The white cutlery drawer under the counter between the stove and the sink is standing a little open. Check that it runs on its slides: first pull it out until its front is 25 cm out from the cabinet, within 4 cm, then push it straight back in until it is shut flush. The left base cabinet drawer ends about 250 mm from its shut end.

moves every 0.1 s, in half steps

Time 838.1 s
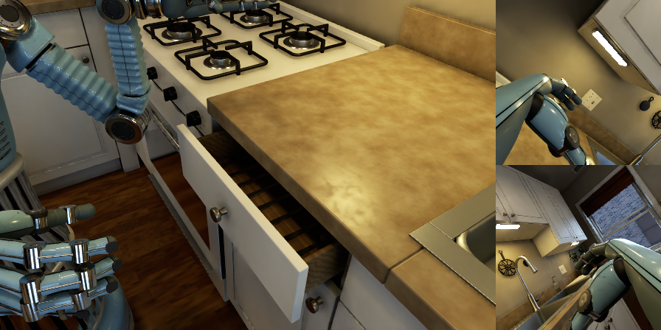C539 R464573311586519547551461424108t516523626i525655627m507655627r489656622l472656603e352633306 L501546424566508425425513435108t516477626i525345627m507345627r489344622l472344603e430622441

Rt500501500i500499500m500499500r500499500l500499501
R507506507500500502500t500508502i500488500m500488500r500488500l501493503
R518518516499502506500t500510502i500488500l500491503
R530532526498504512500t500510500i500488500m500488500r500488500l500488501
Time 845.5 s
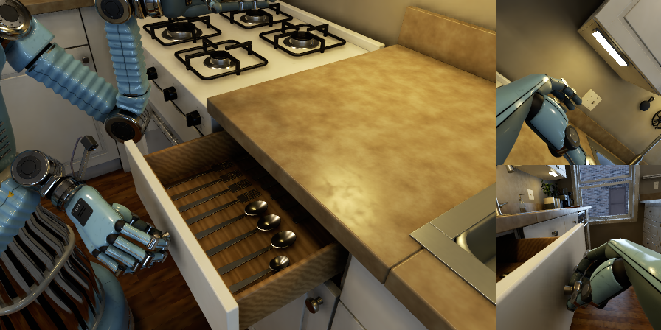C539 R464632358566569530552487416016t516573627i524604626m506608627r489603623l473606606e369639326 L501545423566508425425513435108t516477626i525345627m507345627r489344622l472344603e430622441

R575496542e568492541
R575494542
R574494540
R572494540
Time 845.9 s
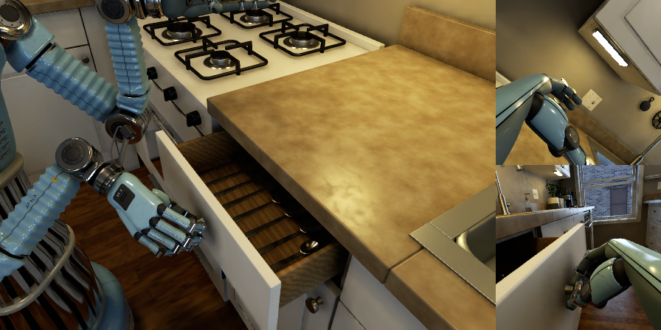C539 R479632368566569529552487416016t517573627i524604626m506608627r489603623l473606606e383637335 L501545424566508425425513435108t516477626i525345627m507345627r489344622l472344603e430622441

R573494542
R573494542e560474536 L500500500
R570494539
R566494535 L500500500
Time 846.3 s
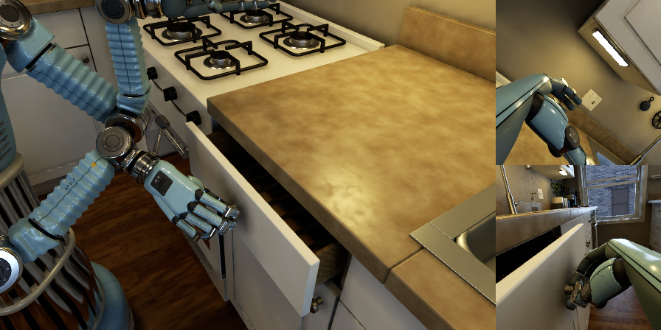C539 R494632377566569529552486415016t517574627i524604626m506608627r489603623l473606606e395632344 L501546424566508425425513435108t516477626i525345627m507345627r489344622l472344603e430622441

R557494530
R546494524
R535494517e530478510
R526494513t501515494i500493499e526480500
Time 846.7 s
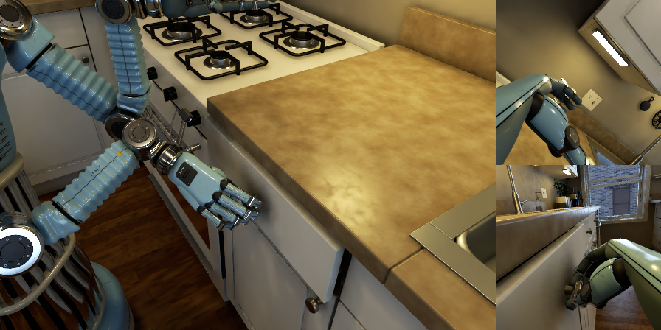C539 R503632382566569529552487415016t517574627i524604626m506608627r489603623l473606606e402627350 L501546424566508425425513435108t516477626i525345627m507345627r489344622l472344603e430622441

R519494507e522482495
R515494504e517486494
R510494503e511490494
R508494501
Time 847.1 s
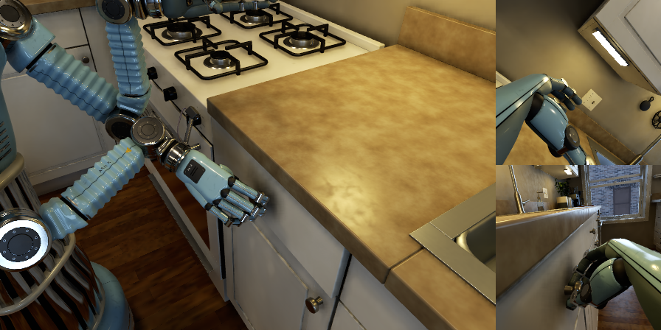C539 R507632385566569529552487415016t517574627i525604626m506608627r489603623l473606606e406624350 L502546424566508425425513435108t516477626i525345627m507345627r489344622l472344603e430622441

R508494499
R506494499
R506494499
R506494497
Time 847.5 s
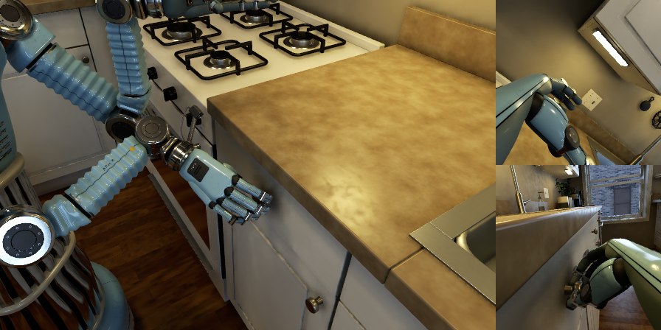C539 R508632386566569530552486416016t517574627i525604626m506608627r489603623l473606606e407623351 L502546424566508425425513435108t516477626i525345627m507345627r489344622l472344603e430622441

R504494497
R504494497e510492488
R506494499e514488486
R506494499e512488488
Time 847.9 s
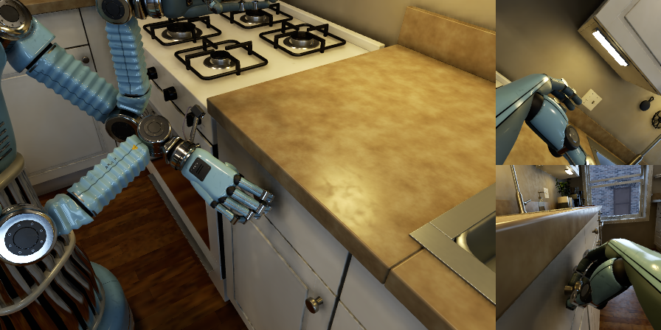C539 R509632386566569529552487415016t517573627i525604626m506608627r489603623l473606606e409621351 L501546424566508425425513435108t516477626i525345627m507345627r489344622l472344603e430622441

hold
hold
Rt500511496i499495500m500495499
R506492497t500504499i500498500m500498500
Rt500499500i500501500m500501500r500501500l500501500
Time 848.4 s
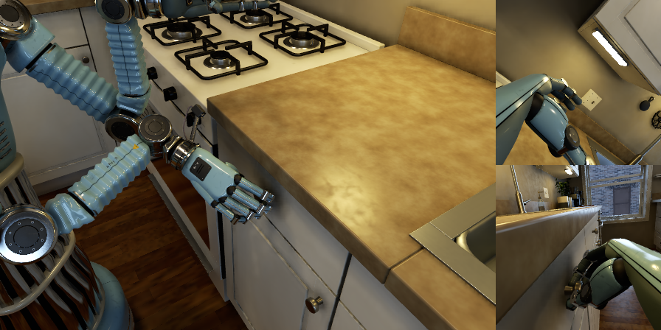C539 R509632386566569529552487415017t516572627i524603626m506608627r489603623l473606606e410621350 L501546424566508425425513435108t516477626i525345627m507345627r489344622l472344603e430622441

R504490497t500498500i500504500m500503500r500504500l500504500 L500500498
Rt500497501i500506500m500506500r500506500l500506500
R500492500t501486499i500518501m500512500r500517500l501513499
R496492499t501477497i500527502m500520501r500519501l500523500
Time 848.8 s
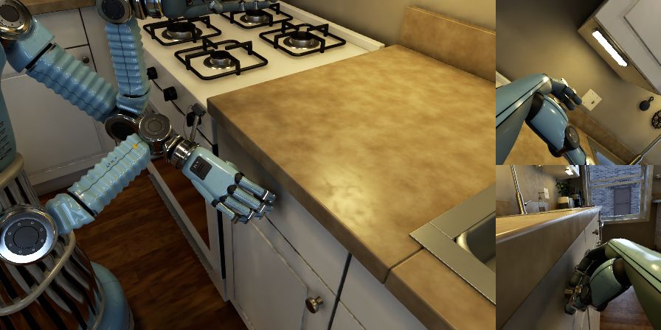C539 R509631386566569529552486416031t516565628i524611626m506615627r489612623l473614606e410620350 L502546423566508425425513435108t516477626i525345627m507345627r489344622l472344603e430622441

R489490493t501481499i500531500m500517500r500517501l500519500
R476484487t499488500i500521497r500513499
R463478479t499497499i501502499l500505500
R449472471i501493501
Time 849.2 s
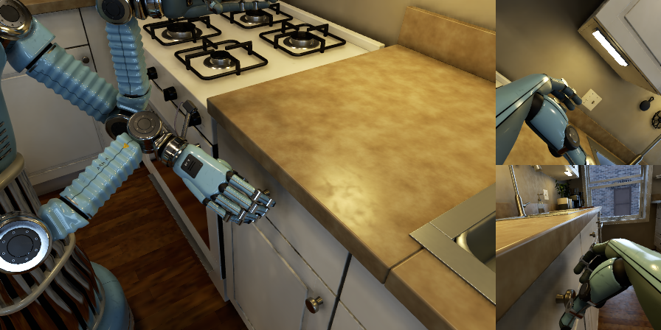C539 R506628384566569530552487416074t516545628i524641626m506631628r489631623l473632606e408623346 L502546423566508425425513435108t516477626i525345627m507345627r489344622l472344603e430622441

R440466464
R434466459e473518453
R433468457e473514451
R442474462e474512461
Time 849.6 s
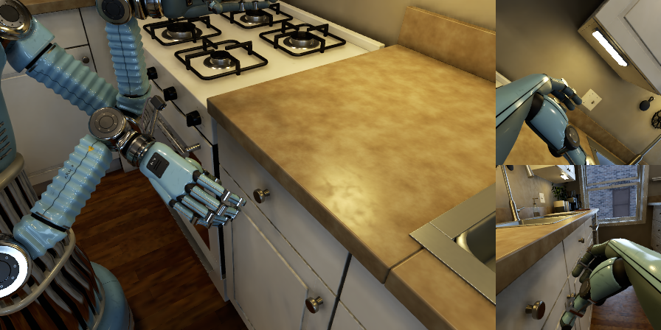C539 R491620375566569530552486416069t516546628i525633627m506632627r489633622l473635606e402627337 L501546423566508425425513435108t516477626i525345627m507345627r489344622l472344603e430622441

R453478466500500500500e479510469
R466484474 L500500502
R478490485
R487496492
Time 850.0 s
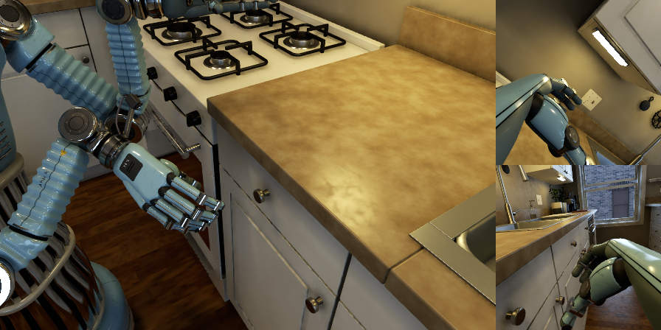C539 R483617369566569530552487416069t516546628i525633627m506632627r489633622l473635606e398628332 L502546423566508425425513435108t516477626i525345627m507345627r489344622l472344603e430622441

hold
hold
hold
hold
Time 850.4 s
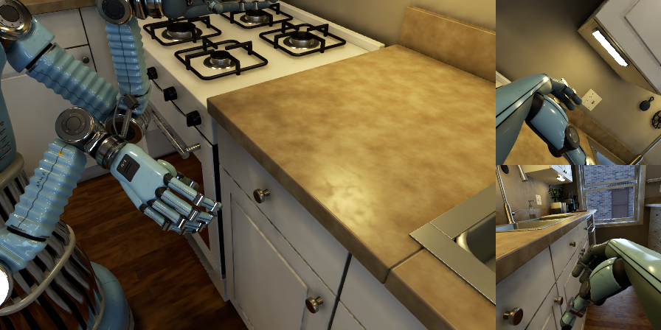C539 R482617369566569530552487416069t516546628i525633627m506632627r489633622l473635606e398629331 L502546424566508425425513435108t516477626i525345627m507345627r489344622l472344603e430622441

hold
hold
hold
hold
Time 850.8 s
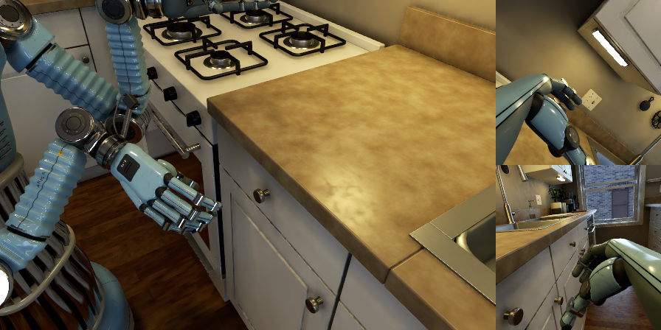C539 R482617369566569530552487416069t516546628i525633627m506632627r489633622l473635606e398629332 L502546424566508425425513435108t516477626i525345627m507345627r489344622l472344603e430622441

done
